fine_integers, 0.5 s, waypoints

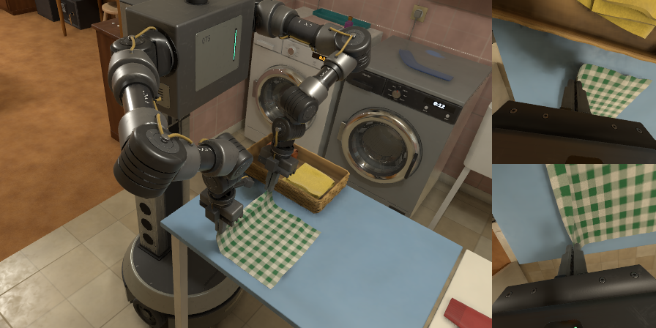R 355 -267 77, -4 9 -99, 100 -8 -4, 2. L 374 -37 77, -5 -19 -98, 100 -8 -4, 2. Base. Camera 769 -894 903, -39 68 -62, 83 55 9
35480,-26695,7660,-22366,-20690,-580,243,37402,-3685,7669,22258,20548,-2543,219,0,0,0

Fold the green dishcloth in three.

42983,-27418,4063,-22958,-21474,-2029,316,44781,-4323,4115,21684,19873,-1121,18,0,0,0
